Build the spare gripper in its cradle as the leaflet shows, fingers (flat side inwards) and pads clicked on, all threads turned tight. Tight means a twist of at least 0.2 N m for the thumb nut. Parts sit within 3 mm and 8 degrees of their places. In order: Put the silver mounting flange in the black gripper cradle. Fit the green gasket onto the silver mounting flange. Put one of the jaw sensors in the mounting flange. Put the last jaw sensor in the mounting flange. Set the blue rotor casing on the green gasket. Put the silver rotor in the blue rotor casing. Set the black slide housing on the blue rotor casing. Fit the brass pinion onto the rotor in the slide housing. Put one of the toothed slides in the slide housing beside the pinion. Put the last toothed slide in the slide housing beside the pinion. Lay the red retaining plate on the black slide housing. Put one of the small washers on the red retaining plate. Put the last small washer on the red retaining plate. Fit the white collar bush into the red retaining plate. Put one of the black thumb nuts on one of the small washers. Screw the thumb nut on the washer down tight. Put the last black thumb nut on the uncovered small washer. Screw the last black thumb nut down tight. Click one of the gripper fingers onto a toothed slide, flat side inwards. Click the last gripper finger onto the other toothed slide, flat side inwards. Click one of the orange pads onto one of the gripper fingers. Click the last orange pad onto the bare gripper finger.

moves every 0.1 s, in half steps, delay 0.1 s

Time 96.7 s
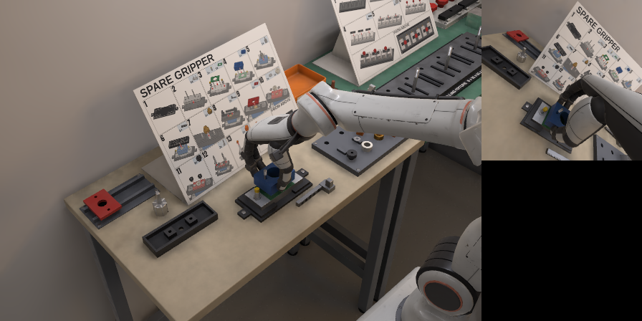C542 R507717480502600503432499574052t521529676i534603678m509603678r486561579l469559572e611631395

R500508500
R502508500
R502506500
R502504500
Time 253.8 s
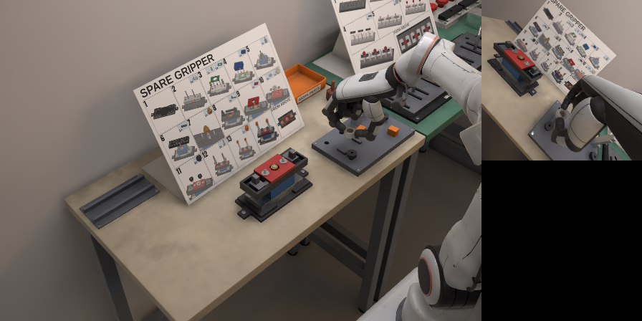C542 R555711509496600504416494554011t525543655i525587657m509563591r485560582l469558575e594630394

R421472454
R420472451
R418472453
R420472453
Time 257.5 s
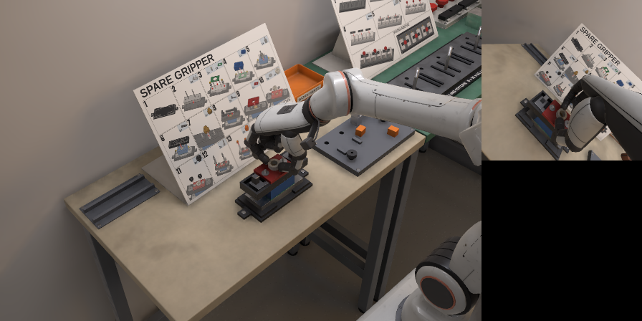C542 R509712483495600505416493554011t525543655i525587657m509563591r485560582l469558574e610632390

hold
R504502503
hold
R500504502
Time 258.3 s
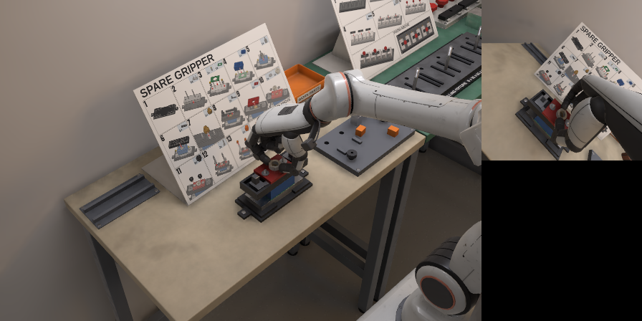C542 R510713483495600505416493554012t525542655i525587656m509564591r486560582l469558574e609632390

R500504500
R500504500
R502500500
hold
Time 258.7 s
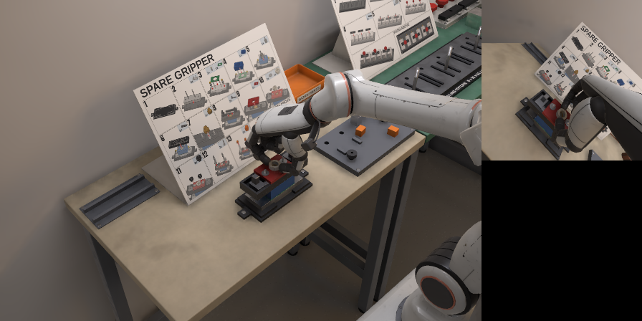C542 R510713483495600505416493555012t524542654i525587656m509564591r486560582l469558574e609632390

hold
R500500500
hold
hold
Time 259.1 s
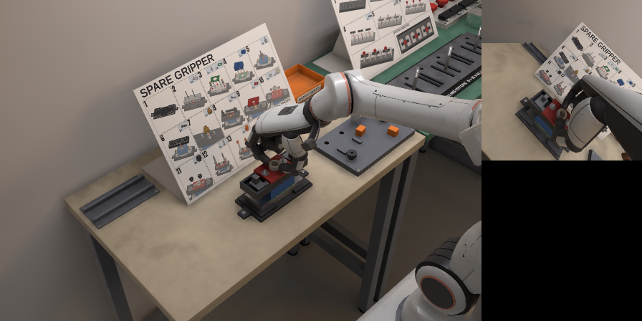C542 R510713483495600505416493555012t525542654i525587656m509564591r486560582l469558574e609632390

Rt501502500
Rt500501500i500499500
Rt500499500i500501500
Rt500499500
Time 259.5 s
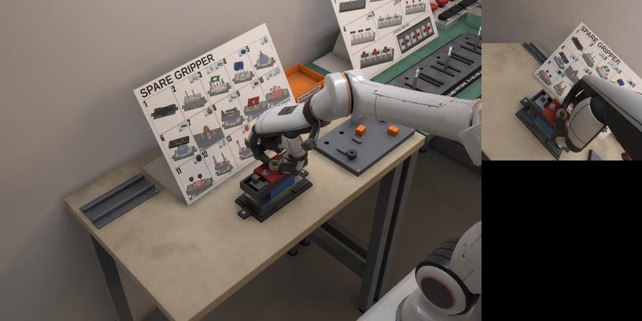C542 R510713483495600505416493554012t525542655i525587656m509564591r486560582l469558574e609632390

Rt500498500i500502500
Rt500497500i500502500
Rt499494501i499506500m500499502r500499502l500499502
Rm500499507r500500504l500500504
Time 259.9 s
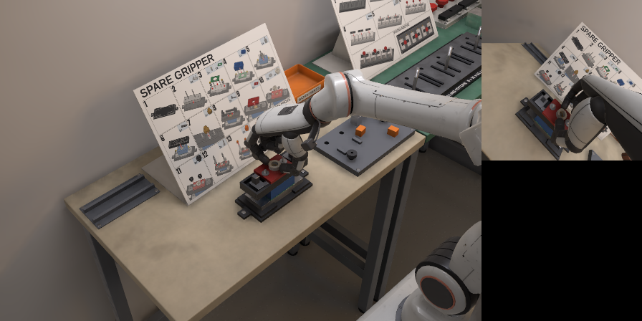C542 R510713483495600505416493554015t524540654i525590656m509564591r486560582l469558574e609632390

Rt499495501m500498510r500497508l500499505
Rm500500509r500498507l501500504
Rm500500507r500501504
Rr500500503l501500502
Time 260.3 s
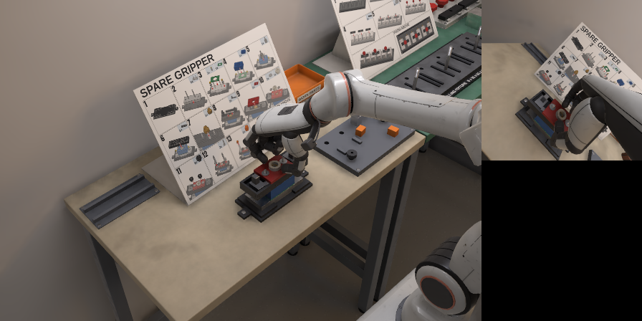C542 R510713483495600505416493555020t524536654i524595656m509562601r486558589l469557579e609632390

R502500500r500500503l500500502
R502494500t500499501m500500501r500499502l500500502
R502484500t500500501r500499502l500499502
R502466500t500502500
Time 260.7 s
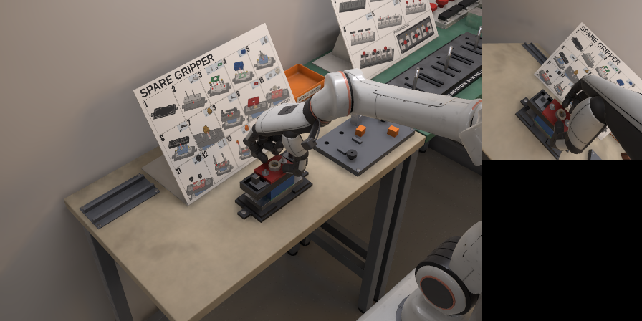C542 R510712483495600505416493555022t523535655i524595657m509562605r486558592l469557582e609632390

R504450503t501503500l501499501
R518440512498494500500l501499501
R538442522498488500500
R562464535498482500500l501500501
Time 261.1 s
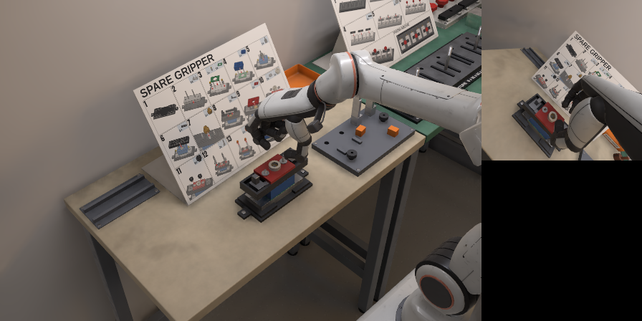C542 R511703484495600505415493553020t524537655i524595657m509562605r486557594l469556584e610632389

R581494543496476497500t500501499
R590510550497472495500
R593516553497472495500
R596518552497472495500
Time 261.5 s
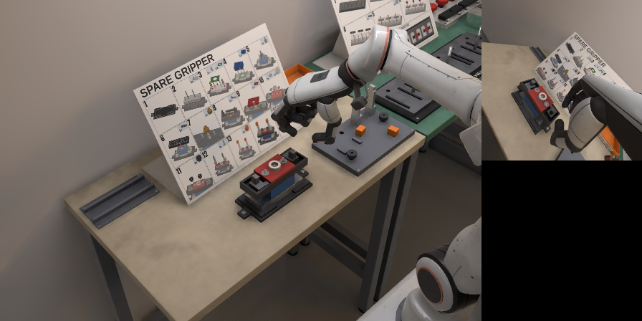C542 R530700494495600503407494535018t524539654i524595657m509562605r486557594l470556584e602631388

R594518551497472495500
R590518550497474495500
R586522548497476495500
R570532538497480495500
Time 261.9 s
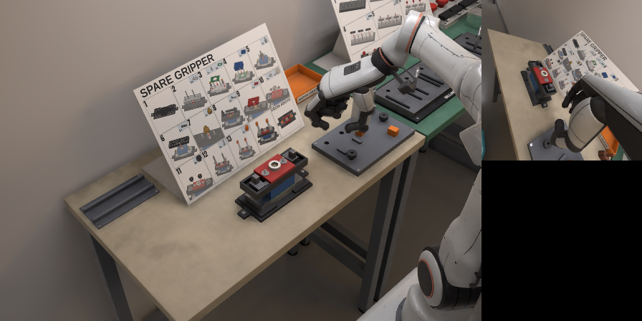C542 R549703504496600502401496516018t524539654i524595657m509562605r486557594l470556584e595629400

R551542529497484495500
R531548516497490495500
R515544507499496496500
R504534501
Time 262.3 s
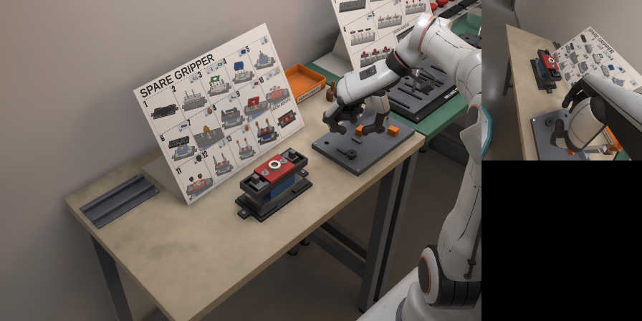C542 R559712510498600500400498505018t524539654i524595657m509562605r486557594l470556584e594629412

R500520498
R500510498
hold
hold
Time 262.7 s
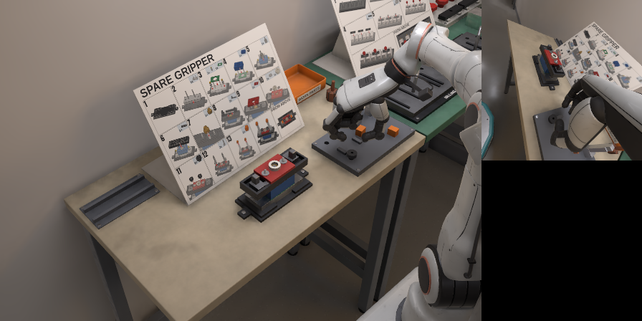C542 R559716510499600500400499505018t524539654i524595657m509562605r486557594l470556584e594629414

R500506500
R500512500
R500518500
R498520498
R498526498502500500500
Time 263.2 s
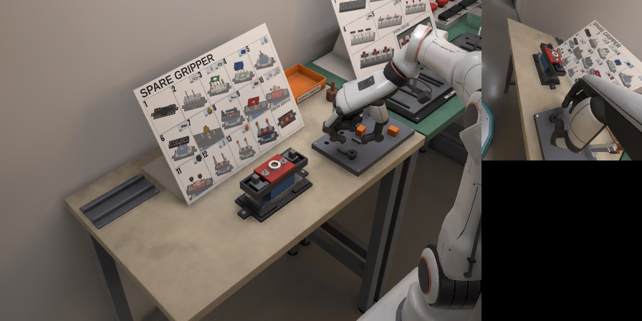C542 R559719510499600500400499506018t524539654i524595657m509562605r486557594l470556584e594629414

R500528500
R500526500
R500524500
R500520498
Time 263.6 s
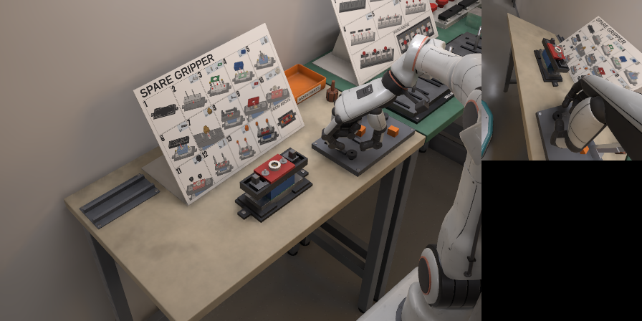C542 R559724510499600501400499505018t524539654i524595657m509562605r486557594l470556584e594629416

R500518498
R500514500
R500510500
R500508498
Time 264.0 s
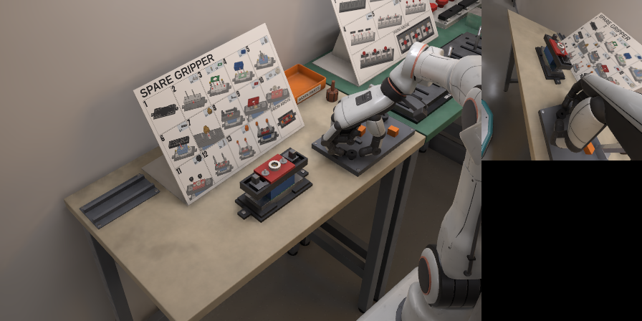C542 R559729510499600501400499506018t524539654i524595657m509562605r486557594l470556584e594629417

R500506498
hold
hold
hold
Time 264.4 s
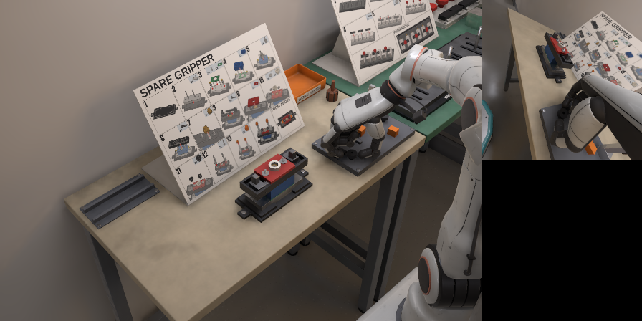C542 R559730510499600501400499506018t524539654i524595657m509562605r486557594l470556584e594629417

Rt500504500i501495500
hold
Ri501495500
Rt500502500i500495500
Rt500502500i500495500
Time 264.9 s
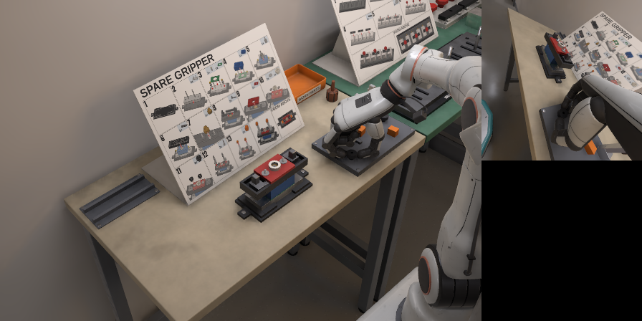C542 R559730510499600501400499506012t524542654i525590657m509562605r486557594l470556584e594629417

Rt500502500i500495500
Rt500499500i500499499
Rt500501499i500497498m500500498r500500498l500500499
Rt500504498i501495497m500500495r500500496l500500496
Rt501505498r500500496l501500496
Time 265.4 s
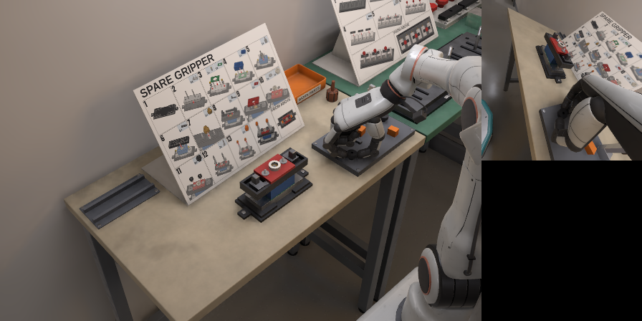C542 R559730510499600501400499506011t524542655i525587656m509562605r486557594l470556584e594629417

Rt501507498i501494498m500500495r500500496l501501496
Rm500500496r500500496l501501496
Rm500500496r500500496
Rm500500496r500501496l500501497
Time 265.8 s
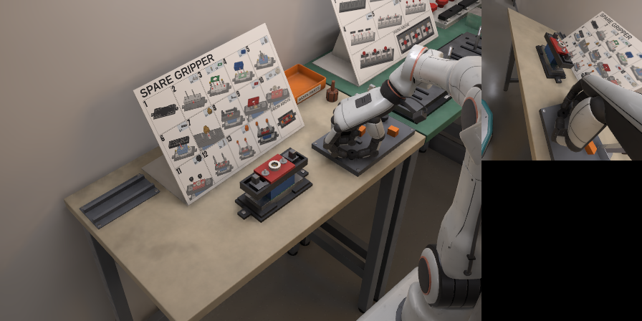C542 R559730510499600501400499506009t525544654i525586656m509562598r486557588l470557579e594629417

Rm500500496r500501496l500501497
R500494500m500500496r500501496l500501497
R500488500m500500496r499501496l500501497
R500480498
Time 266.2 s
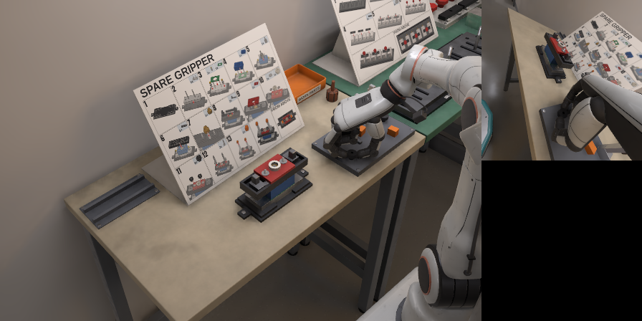C542 R559730510499600501400499506009t525544654i525586656m509562593r486558583l470558575e594629417

R500472498m500501497r499502498l500501498
R500464500
R500456500
R502456500m500501500r500502499
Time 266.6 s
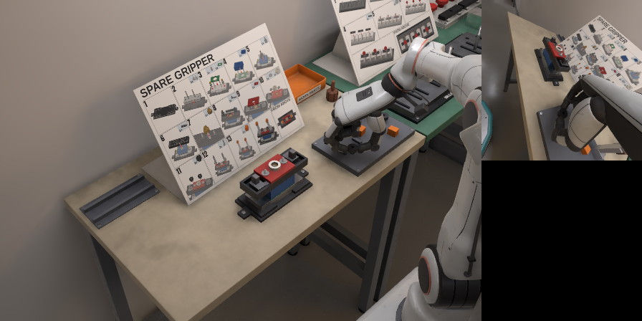C542 R559724510499600501400498506009t525544654i525586656m509563589r486559580l469559572e594629415

R500464498
R500476498
R500490500
R500496500
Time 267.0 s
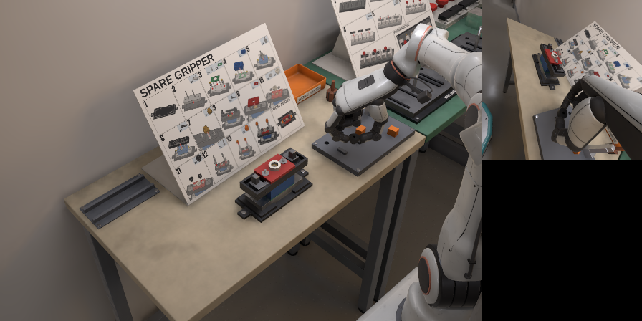C542 R559717510499600501400499505010t525544654i525586656m509564589r486561579l469559572e594629413

hold
hold
R491496494500504500500
R478490487500508500500
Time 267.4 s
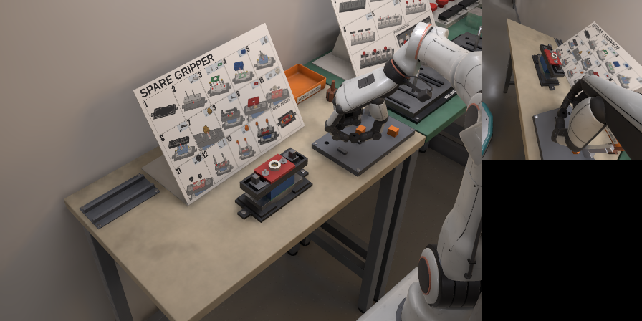C542 R559716510499600501400499505010t525544654i525586656m509564589r486561579l469559572e594629413

R464484477500514500500
R453480470500518500500
R440474464502524500500
R429470457502530500500
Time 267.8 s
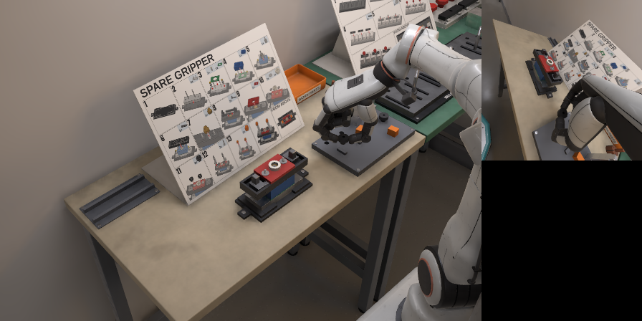C542 R550713505499600500402499518010t525544654i525586656m509564589r486561579l469559572e594629405

R424468452502532500500
R423468454502532502500
R421466454502532502500
R421468454502532502500
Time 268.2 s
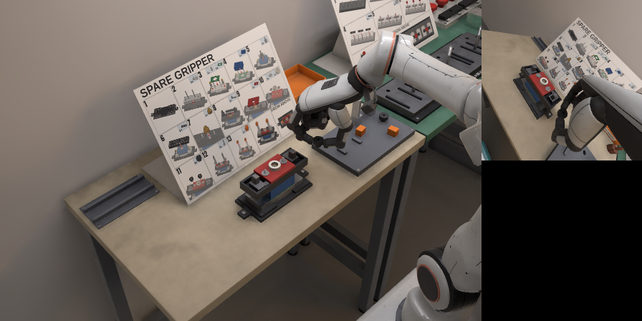C542 R534707495500600500409500541010t525544654i525586656m509564589r486561579l469559572e599630391

R425468457502530502500
R429470457502528502500
R431472458504528503500
R431474460502528502500
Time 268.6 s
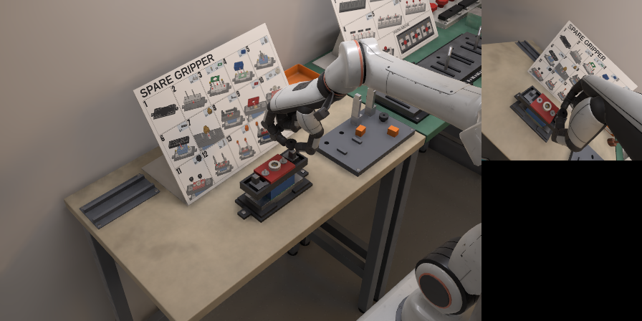C542 R517700485500600501421500561010t525544654i525586656m509564589r486561579l469559572e608632388

R440492466501524504500
R451516472501518504500
R469532482500510502500
R485538491500504502500
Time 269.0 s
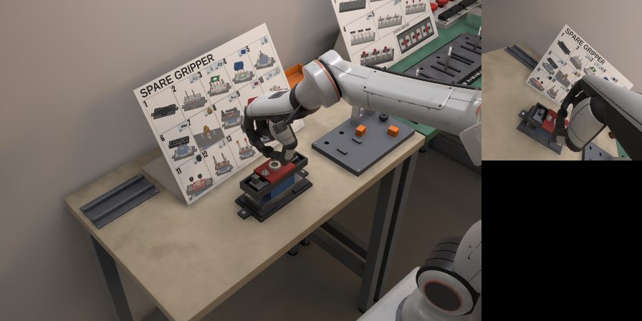C542 R505701479499600502432498573010t525544654i525586656m509564589r486561579l469559572e613632393

R498534498500502502500
R502520500
R502510500
hold
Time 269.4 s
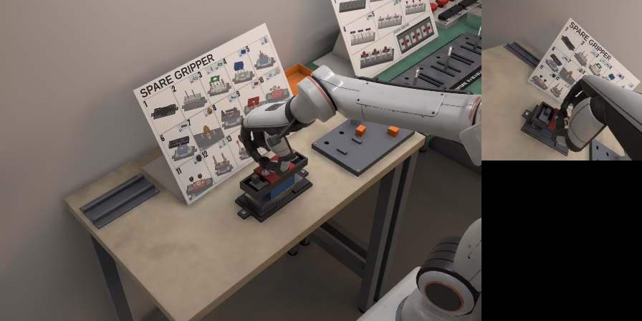C542 R504707478499600502433498574010t525544654i525586656m509564589r486561579l469559572e612632394

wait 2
R502500500
R504502501498502500500
R504504503
R504506503
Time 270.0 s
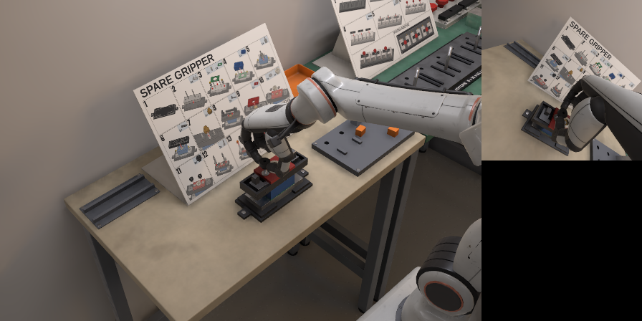C542 R504707478499600501433498574010t525544654i525586656m509564589r486561579l469559572e612632394

R502506500
R502504500
R502504500
R502506500
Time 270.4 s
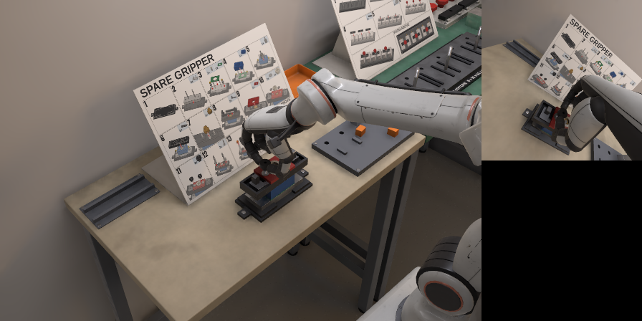C542 R505709478499600501433499574010t525544654i525586656m509564589r486561579l469559572e612632394

R500506500
R500504500
R502502500
R502502500
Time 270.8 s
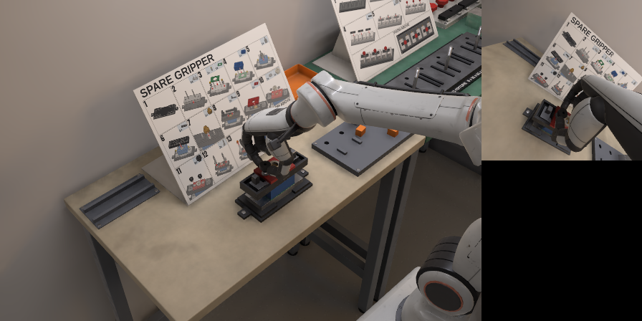C542 R505710478499600501433499575010t525544654i525586656m509564589r486561579l469559572e612632395

R500502500
R500504500
hold
hold
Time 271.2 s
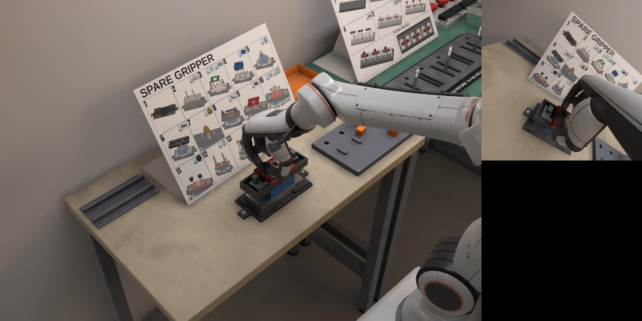C542 R505711478499600501433499574010t525544654i525586657m509564589r486561579l469559572e612632395

Rt500507498i501493498
Rt500501499i500499499m500500502r500499502l500500502
Rt500495500i500505500m500500503r500499503l500499503
Rt498495500i503505500m500499504r500499504
Rt492498500i507502500m500499504l501499502
Rt487502500i512497500m500500503r500500502l501499502
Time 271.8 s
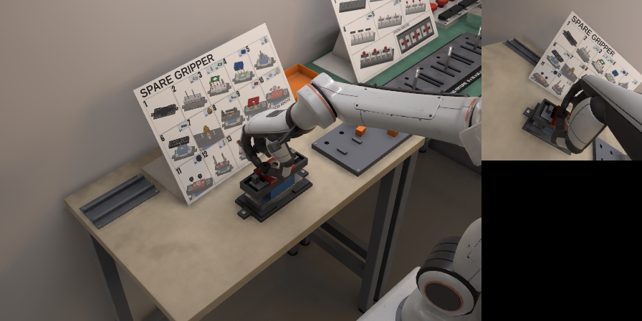C542 R505711478499600501433499574015t523540654i527591657m509563593r486560583l468558575e612632395

Rt486506500i513494500m500500503r500500502
Rt491506500i508494500r500500502l501500502
Rt498508500i501493499m500500502
Rt504509499i496492498r500500502
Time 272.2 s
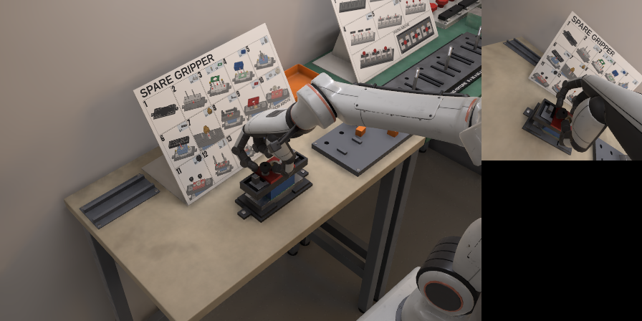C542 R505711478499600501433499574007t508546654i541585657m509563596r486559585l469558577e612632395

Rt506509498i495491497m500500501l500500501
Rt506505499i496494498m500500501
Rt507504498i496495497
Rt507504498i495496497m500500501r500499501
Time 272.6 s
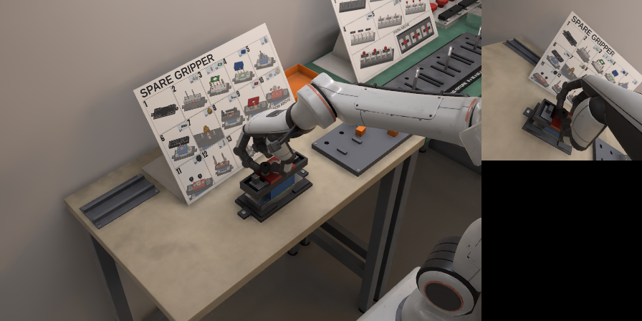C542 R505711478499600501433499575001t511549655i538581657m509563598r486559587l469558578e612632395

Rt509504498i495496497l501500501
Rt510504497i494496497
Rt510504497i494496497
Rt510505497i494495497
